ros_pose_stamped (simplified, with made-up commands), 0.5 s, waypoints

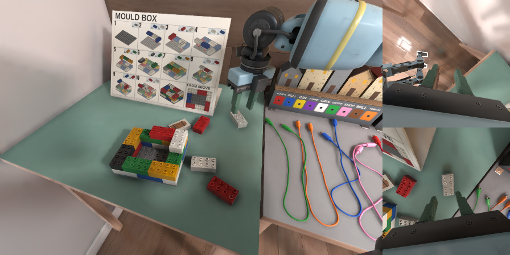R 578 -245 72, -1 0 -100, 20 -98 0, 45. L 378 400 151, 0 0 -100, 100 -5 0, 41. Base. Head -11 44. Camera 223 -16 369, 70 -14 -70, -20 -98 0
right_pose: {position: {x: 0.5782, y: -0.2445, z: 0.0724}, orientation: {x: 0.995, y: 0.101, z: -0.003, w: 0.000}}
right_gripper: {position: 0.0450}
left_pose: {position: {x: 0.3782, y: 0.4002, z: 0.1505}, orientation: {x: -0.723, y: -0.690, z: 0.001, w: 0.001}}
left_gripper: {position: 0.0409}
base: {forward: 0.0000, left: 0.0000, turn_left: 0.000}
head: {pan: -0.197, tilt: 0.772}

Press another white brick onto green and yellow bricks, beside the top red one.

right_pose: {position: {x: 0.5802, y: -0.2551, z: 0.0484}, orientation: {x: 1.000, y: 0.030, z: -0.004, w: 0.004}}
left_pose: {position: {x: 0.3779, y: 0.4006, z: 0.1508}, orientation: {x: -0.725, y: -0.689, z: -0.001, w: 0.005}}
